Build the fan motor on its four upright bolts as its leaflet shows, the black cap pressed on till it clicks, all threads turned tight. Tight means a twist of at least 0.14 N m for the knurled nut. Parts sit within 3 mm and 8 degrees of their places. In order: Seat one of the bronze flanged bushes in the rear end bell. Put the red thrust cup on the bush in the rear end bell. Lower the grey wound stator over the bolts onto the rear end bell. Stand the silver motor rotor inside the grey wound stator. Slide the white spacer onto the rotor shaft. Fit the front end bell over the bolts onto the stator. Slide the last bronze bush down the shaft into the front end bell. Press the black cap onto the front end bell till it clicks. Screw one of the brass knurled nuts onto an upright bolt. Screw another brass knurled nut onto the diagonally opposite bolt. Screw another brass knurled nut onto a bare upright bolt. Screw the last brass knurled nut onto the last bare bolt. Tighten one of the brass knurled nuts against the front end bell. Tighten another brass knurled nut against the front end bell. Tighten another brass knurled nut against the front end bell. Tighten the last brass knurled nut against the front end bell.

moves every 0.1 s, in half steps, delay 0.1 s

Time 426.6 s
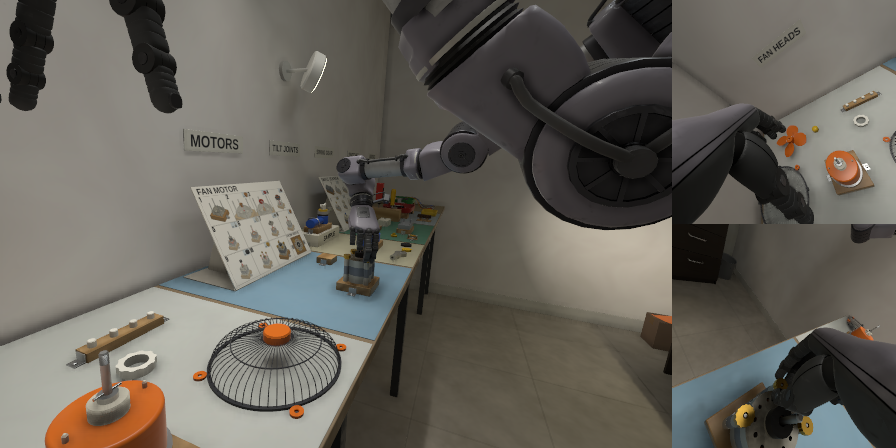C512 R523565459500600501511501401012t515535624i522561625m505561625r489540565l473538558e568491428 L458492303500600500599500484096t515512623i526395624m505394625r484394622l460398603e542496303

Rt504532485i498482493m500484493r500500497
Rt505533484i498481493m500484493r500500497l500500498
Rl500500498
Rt505531485i499483493m500485493r500500497l500500498
Rt505528487i499484494m500487494l500501498
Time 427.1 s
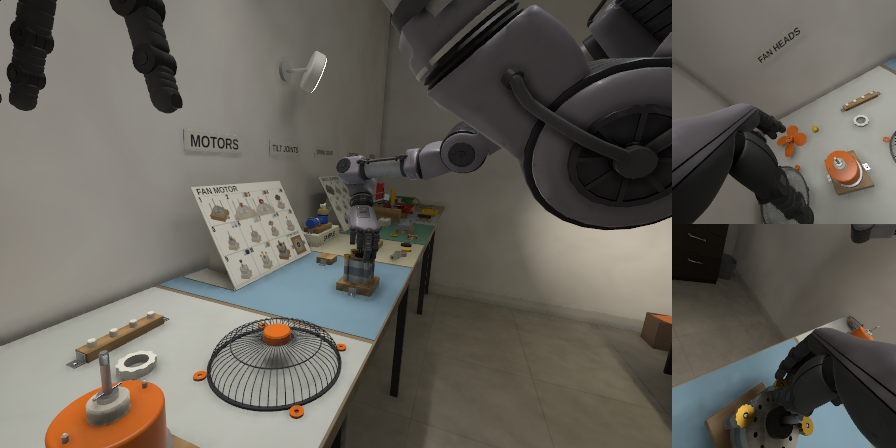C512 R523565459500600500511500401010t514535624i522560625m505560625r489540561l473538555e568491428 L458492303500600500599500484096t515512623i526395624m505394625r484394622l460398603e542496303

Rt504526489i499486495r500501497l500501498
Rt504524490m500489495l500501498
Rt504523490i499487495l500501498
Rt504522491m500490495r500501499
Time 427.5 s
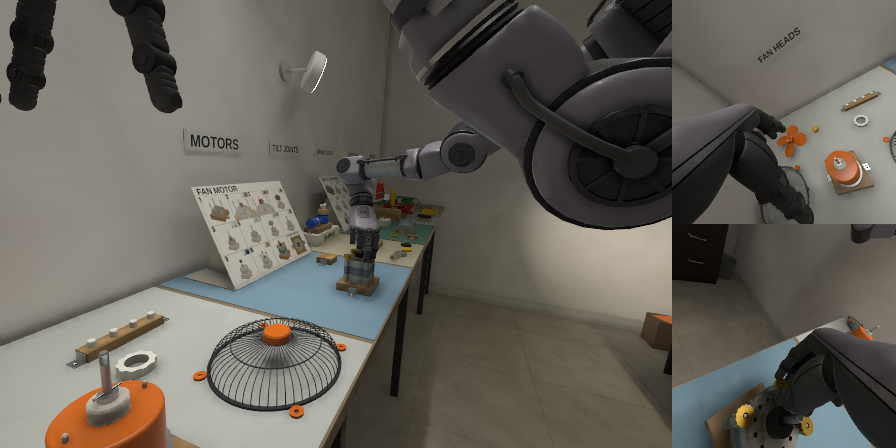C512 R523565459500600500511500401011t515535624i522561625m505560625r488541557l473539552e568491428 L458492303500600500599500484096t515512623i526395624m505394625r484394622l460398603e542496303

Rl500501499
Rt503523490r500502499
Rt504525490m500489495
R499500501500520500500t504526489i499486495
R499500501500556500500t504527488i499485494m500488494
R500500500500560500500
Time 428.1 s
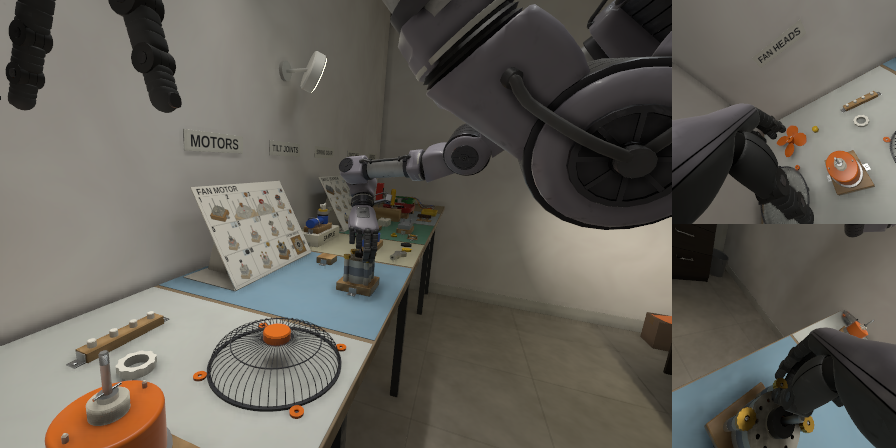C512 R523565459501600500500500400011t515535624i522561625m505560625r488543556l472540551e570492428 L458492303500600500599500484096t515512623i526395624m505394625r484394622l460398603e542496303

R501498499499534501500
Rt505528488m500486494
Rt505529487
hold
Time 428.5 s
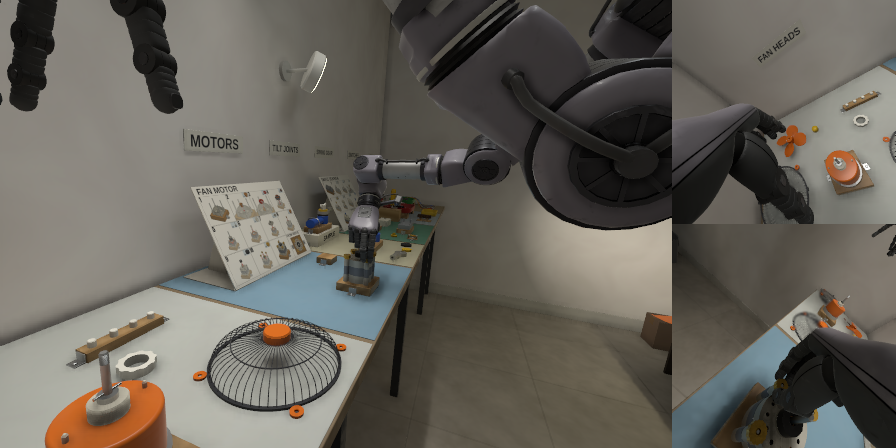C512 R524565458501600500478500402011t514535624i522560625m505560625r488543556l472540551e583497432 L458492303500600500599500484096t515512623i526395624m505394625r484394622l460398603e542496303

R497500500501512501500
R497500500501534501500
R497498500500538500500t505527488i499486495m500487494
R497498500500522500500
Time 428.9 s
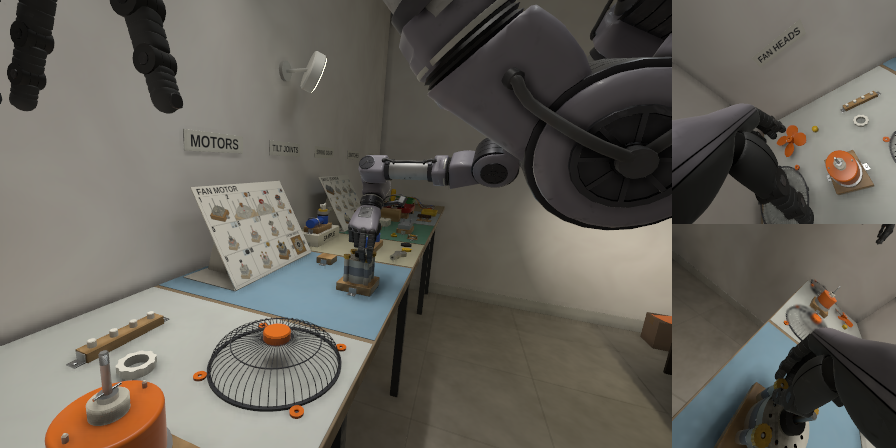C512 R524565458500600501464501407010t514535624i522560625m505561625r488543556l472540551e588498433 L458492303500600500599500484096t515512623i526395624m505394625r484394622l460398603e542496303

hold
hold
Rt505520493i499490497m500490496
Rt502507498i500497499m500496499
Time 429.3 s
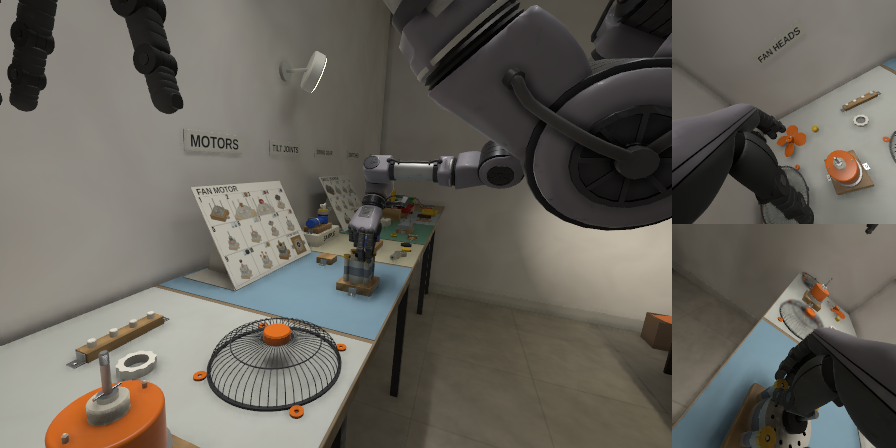C512 R524565458501600500458501409011t514535624i522560625m505561625r488543556l472540551e592498434 L458492303500600500599500484096t515512623i526395624m505394625r484394622l460398603e542496303

Rt500499500i500501500m500501500
hold
Ri500501500m500501500
Rt500500499m500501500
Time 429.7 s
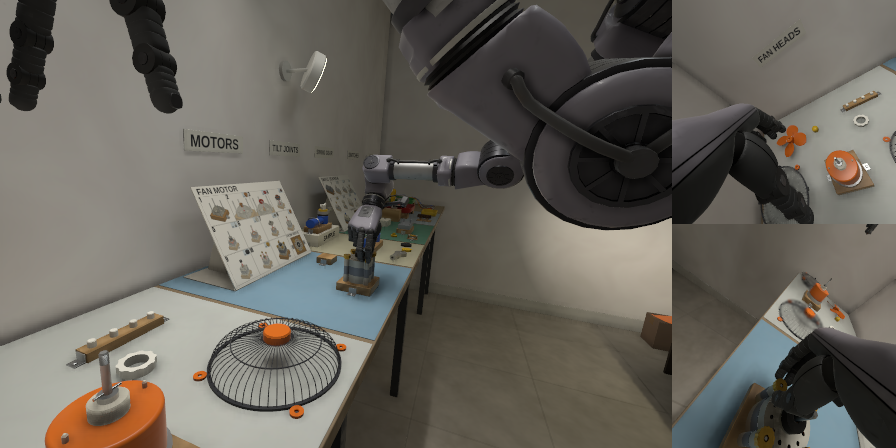C512 R523565458500600500458501409015t514532624i522562625m505562626r488543556l472540551e592498434 L458492303500600500599500484096t515512623i526395624m505394625r484394622l460398603e542496303

Rt500498500i500502500m500503500
Rt500497500i500503500m500503500
Ri500503499
Rr500499502l500499502
R500502500500496500500t501499500i500501500r500499505l500499504
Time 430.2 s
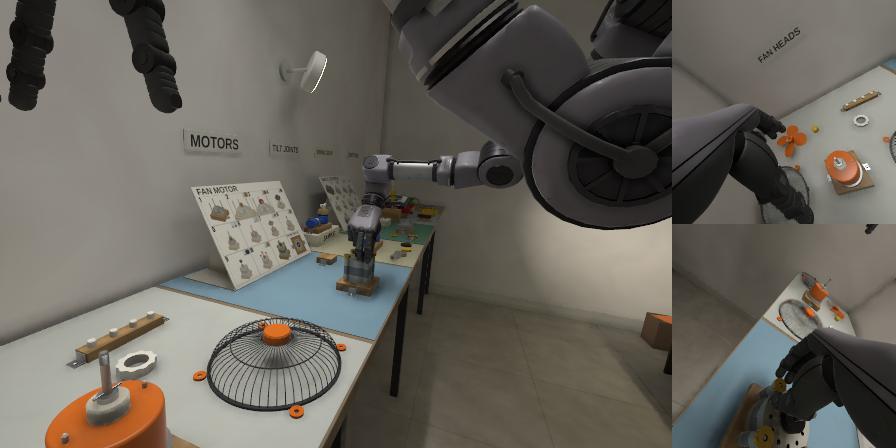C512 R523565458500600501458501409020t514529624i522565625m505565626r488543556l472540551e591498434 L458492303500600500599500484096t515512623i526395624m505394625r484394622l460398603e542496303

R500502500500470500500r500499505l500499504
R499500501500444500500r500499505l500499505
R497498500500430500500i500499500r500499505l500499504
R499498499500432500500r500499504l500499503
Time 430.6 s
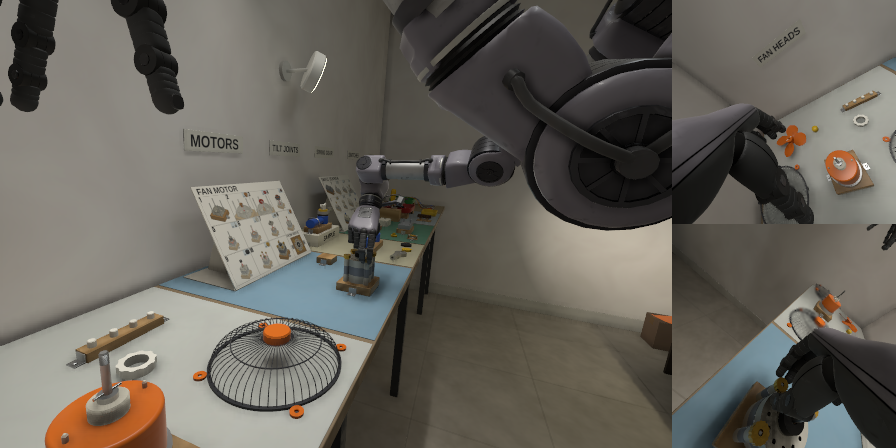C512 R523565459500600501479500402022t514529624i522566625m505565626r488542561l473538556e582497432 L458492303500600500599500484096t515512623i526395624m505394625r484394622l460398603e542496303

R500498497500456497500r500499503
R499498499500482497500l500500501
hold
Rt498500500i500499500m500497499l500500501
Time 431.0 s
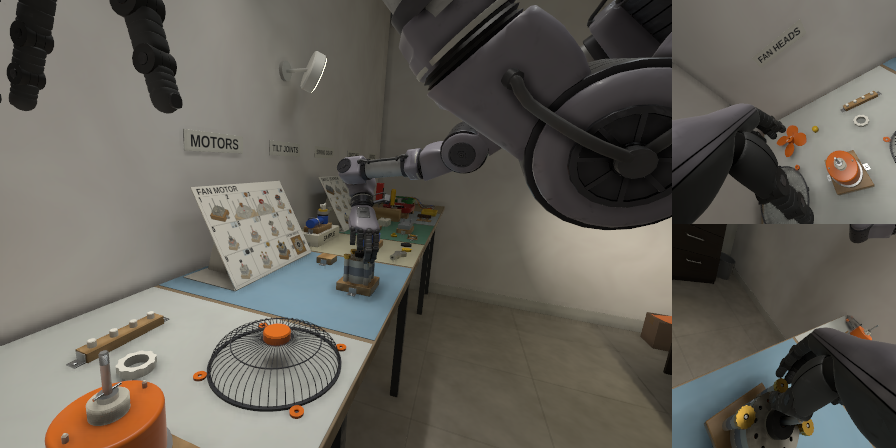C512 R523565459500600500510500401021t516529624i522565625m505565626r489540565l473538559e568491428 L458492303500600500599500484096t515512623i526395624m505394625r484394622l460398603e542496303

Rt499503500i500496500m500494499
Rm500495500
Rt499503500i500496500m500498500
R500500500t500501500i500501500m500501500
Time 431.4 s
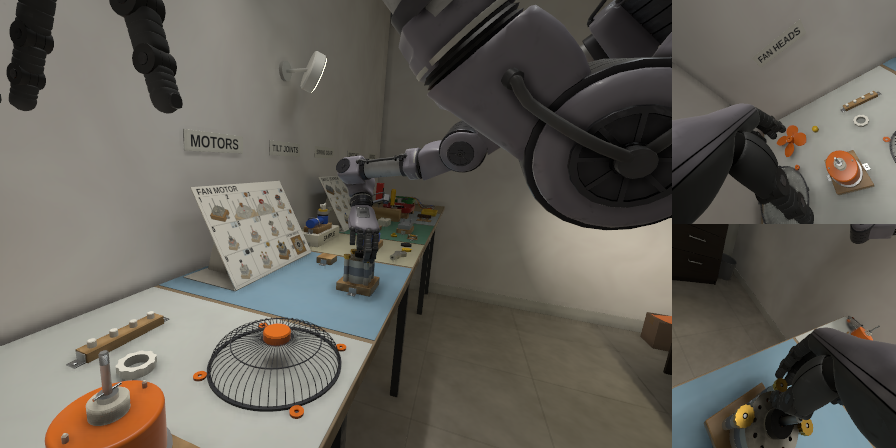C512 R523565459500600500511500401015t515532624i522562625m505561625r489540566l473538560e568491428 L458492303500600500599500484096t515512623i526395624m505394625r484394622l460398603e542496303

Rt501515495i499492497m500492496r500500499l500500499
Rt504531486i499484493m500484492r500500497l500500497
Rt506541477i498477490m500478488
Rr500500497
Rr500500497l500500498
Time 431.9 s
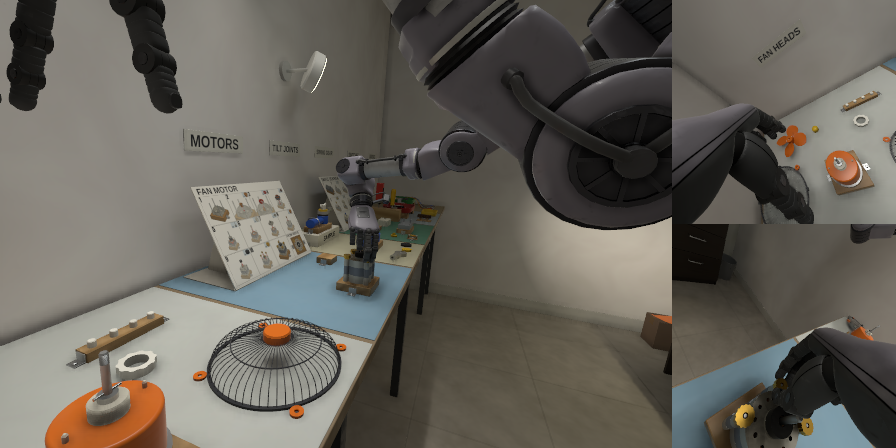C512 R523565459501600500511500401010t515535623i522560624m505559624r489540563l473538557e567490428 L458492303500600500599500484096t515512623i526395624m505394625r484394622l460398603e542496303

Rl500500498
Rt505538479i498479491m500480489r500500497l500500498
Rt504536481i498481492m500481490r500501497l500500498
R500500500500506500500t504533483i499482493m500483491l500501498
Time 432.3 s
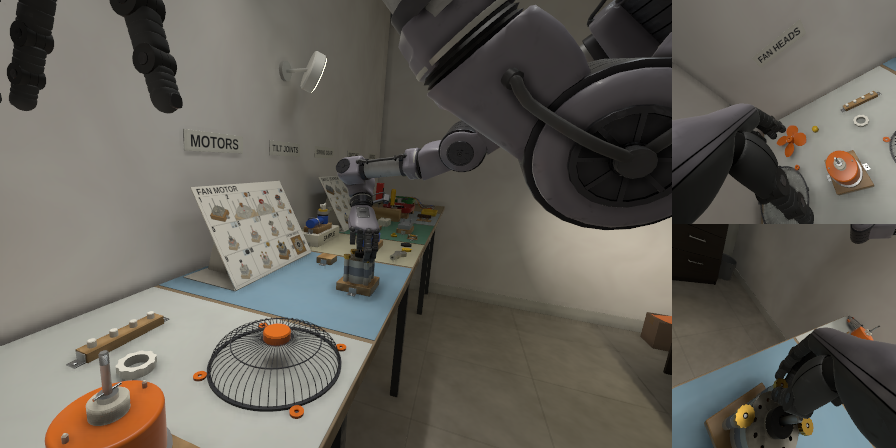C512 R523565459501600500511500401010t516535623i522560625m505559624r489540559l473538555e567490428 L458492303500600500599500484096t515512623i526395624m505394625r484394622l460398603e542496303

R499500501501538501500t504531484i499483493m500484492r500501498l500501498
R500500500501564501500t503530486i499484494r500501498l500501498
R501498499499548501500t503529487m500484493
R499498499499520501500t505528487i499485494r500501499l500501499
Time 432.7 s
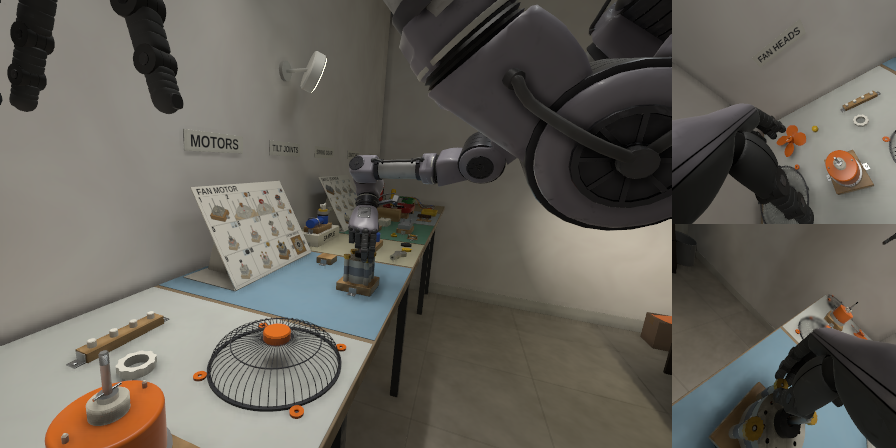C512 R524565459501600501482501402010t513535623i522559625m505561625r488542557l473539552e579496431 L458492303500600500599500484096t515512623i526395624m505394625r484394622l460398603e542496303

Rt507528487i499487495r500501499l500501499
Rm500485492l500501499
R496500502500504500500t508527489i499488496m500485493
R496500502500530500500t508526489
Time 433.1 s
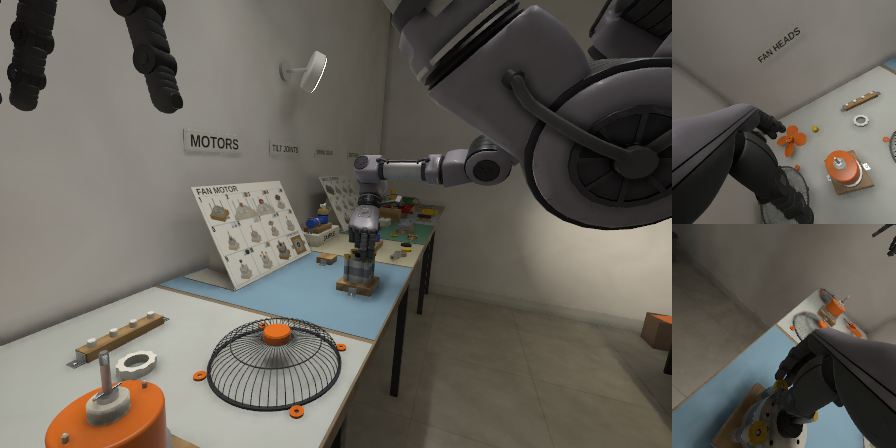C512 R524565458500600500478500402010t512534623i522559624m505560625r488543556l472540551e583497432 L458492303500600500599500484096t515512623i526395624m505394625r484394622l460398603e542496303

R497500500501552501500
R501500499500540500500i499486495m500488494
hold
hold
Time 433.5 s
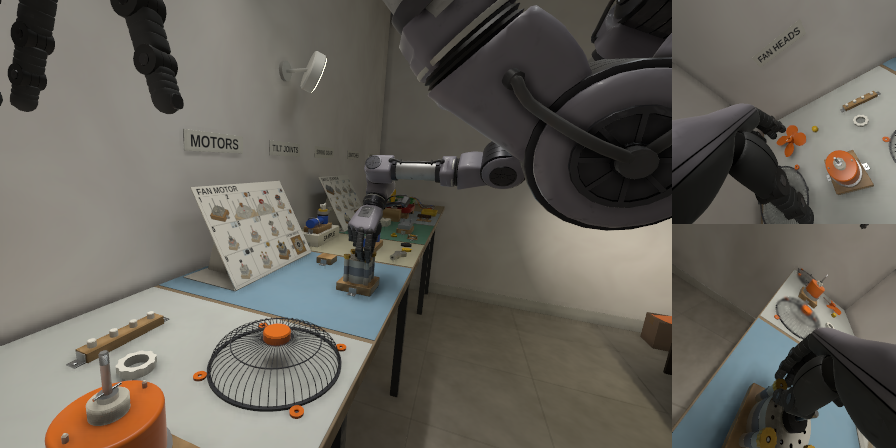C512 R523565458501600500453501412010t513534623i522560625m505559625r488543555l472540551e593499434 L458492303500600500599500484096t515512623i526395624m505394625r484394622l460398603e542496303

Rt507525489i499487495
Rt506519493i499490497m500491496
Rt502507498i500497499m500497499
Rt500499500i500501500m500501500
R500500500
Ri500501500m500501500
Rt501500500i500501500
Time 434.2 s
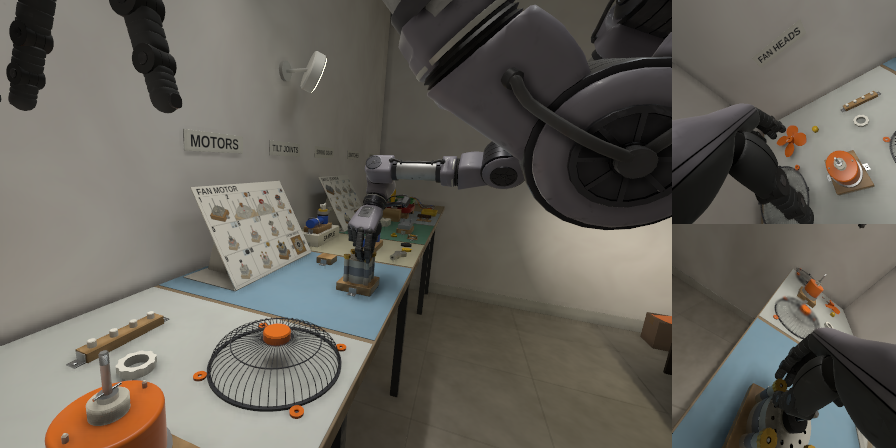C512 R523565458501600500453500412015t512532624i522562625m505560625r488543555l472540551e594499434 L458492303500600500599500484096t515512623i526395624m505394625r484394622l460398603e542496303

Rt501498500i500503500m500503500
Rt501495500i500505500m500506500r500499503l500499502
Rt502496500r500499505l501498505
Ri500502500m500503500r500499506l501498506
Rr500499506l500499505
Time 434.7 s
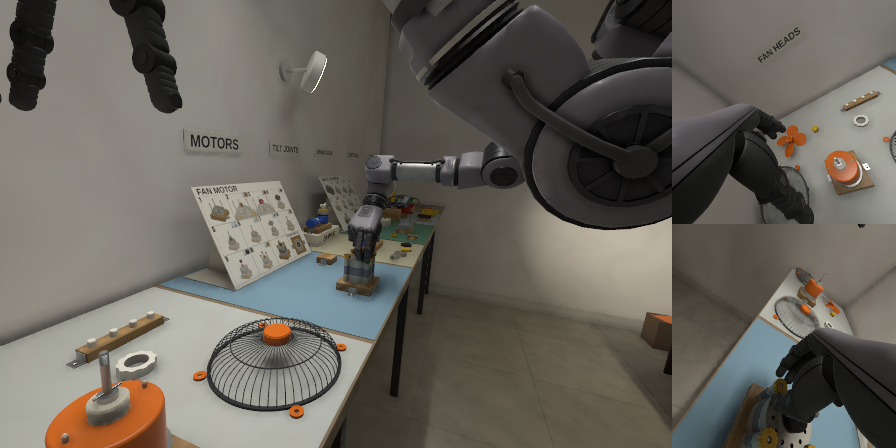C512 R523565458501600500453500412023t514528624i522566625m505566625r488542558l473539553e594499434 L458492303500600500599500484096t515512623i526395624m505394625r484394622l460398603e542496303

Rt500500501r500499505l500500504
Rr500499504
hold
hold
